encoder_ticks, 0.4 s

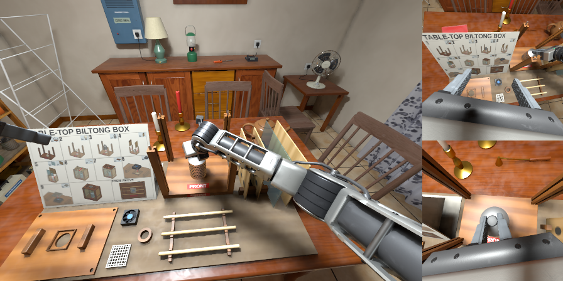R joints 57 0 -68 67 -147 67 37, 568 82 159, 49 23 -84, 42 -91 0, 21. L joints 113 105 -88 128 -88 79 14, 361 398 406, 56 -10 -82, -18 -98 0, 90. Torso joints 488. Base. Camera 125 4 610, 76 4 -65, 5 -100 0
2697,2050,1272,2809,372,2811,2469,21,3339,3241,1049,3507,1050,2951,2212,90,488,0,0,2048

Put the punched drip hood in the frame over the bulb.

2696,2050,1271,2809,370,2810,2470,47,3338,3241,1049,3507,1050,2951,2212,90,488,0,0,2048
